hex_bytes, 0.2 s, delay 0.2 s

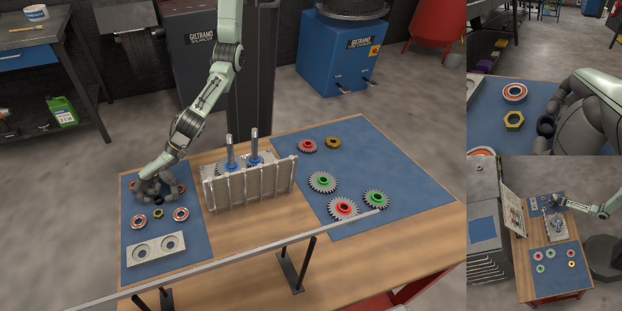R -268 664 475, 3 88 -47, -100 1 -3, 25, tips 22 26 129, 22 87 131, 8 53 89, -13 48 80. Base. Camera 666, -4 70 71, 100 6 0

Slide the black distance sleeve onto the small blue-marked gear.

800800800800800800DA480080D80080D7E6800800800800800800800800800800
